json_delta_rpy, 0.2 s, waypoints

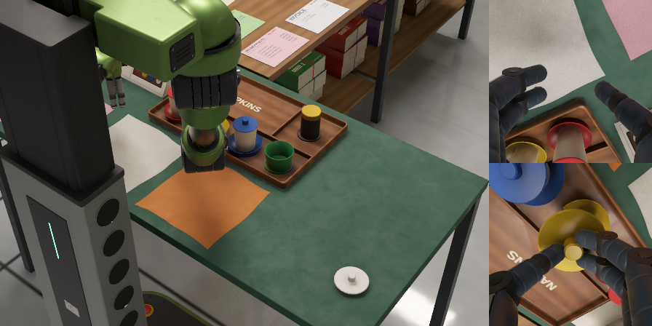R 479 80 932, -1 -1 -100, -80 60 0, 8, tips 0 -13 144, 12 13 146, -12 12 146. L 322 326 903, 0 0 -100, 58 81 0, 44, tips 0 31 146, 12 -30 147, -12 -30 147. Base. Camera -771 -979 2168, 58 45 -67, 61 -79 -1

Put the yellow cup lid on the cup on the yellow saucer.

{"right": {"position": {"x": 3.7, "y": 28.0, "z": -15.0}, "rotation": {"roll": 0.4, "pitch": -0.1, "yaw": 0.6}, "grip": 0.00, "thumb": {"thumb_x": 0.0, "thumb_y": 5.9, "thumb_z": -2.2}, "index": {"index_x": 0.0, "index_y": -5.2, "index_z": -1.9}, "middle": {"middle_x": 0.0, "middle_y": -4.0, "middle_z": -1.6}}, "left": {"position": {"x": 0.0, "y": -0.3, "z": -0.2}, "rotation": {"roll": -0.1, "pitch": -0.1, "yaw": 0.1}, "thumb": {"thumb_x": 0.0, "thumb_y": -1.4, "thumb_z": 0.0}, "index": {"index_x": 0.0, "index_y": 0.3, "index_z": 0.0}, "middle": {"middle_x": 0.0, "middle_y": 0.7, "middle_z": 0.0}}, "base": {"forward": -0.3, "left": -0.6, "turn_left": 0.0}}
